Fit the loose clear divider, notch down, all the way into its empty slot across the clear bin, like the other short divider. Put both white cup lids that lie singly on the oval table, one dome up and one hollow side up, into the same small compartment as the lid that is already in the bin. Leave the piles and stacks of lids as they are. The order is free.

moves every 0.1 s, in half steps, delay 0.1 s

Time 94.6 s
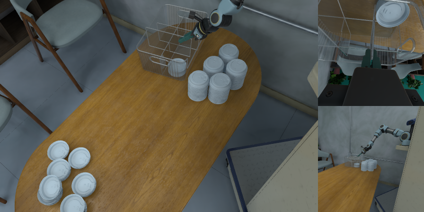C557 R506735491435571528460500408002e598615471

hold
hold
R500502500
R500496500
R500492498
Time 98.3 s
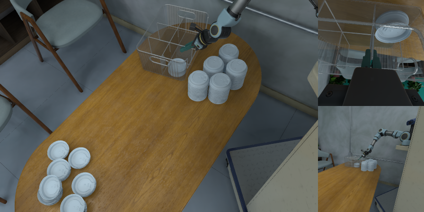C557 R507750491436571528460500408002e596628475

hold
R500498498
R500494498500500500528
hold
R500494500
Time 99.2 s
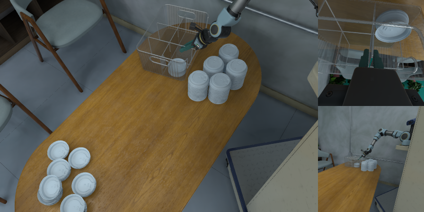C557 R507749491435571528460500408019e596627475

R500498498
hold
hold
hold
R504492497
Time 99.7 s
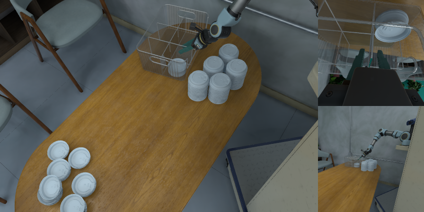C557 R507749490435571528460500408030e596627475

R508482497
R515468494
R521454491
R527440488
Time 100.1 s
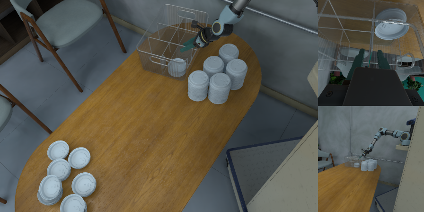C557 R510743489435571528460500408030e599621474

R530428485
R534420485
R536418483
R532424485e532424469
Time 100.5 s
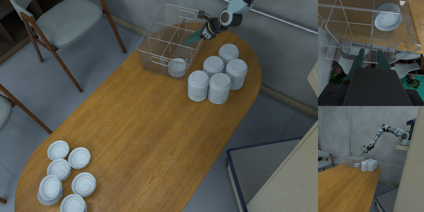C557 R517727486435571528460500408030e607605470

R527436488e526436470
R519454491
R513470494
R506486497
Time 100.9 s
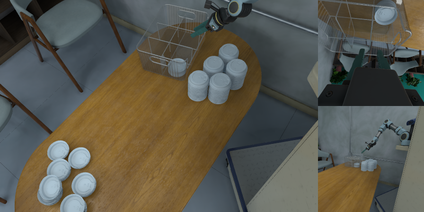C557 R521716484435571528460500408030e611595465

hold
hold
hold
hold
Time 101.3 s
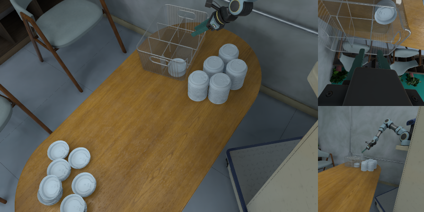C557 R522716484435571528460500408030e611594465

hold
hold
hold
hold
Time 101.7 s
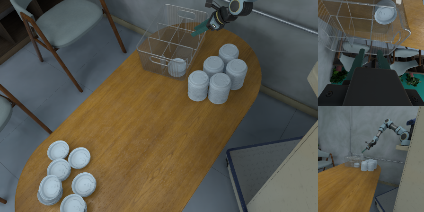C557 R522716484435571528460500408030e611594465

done
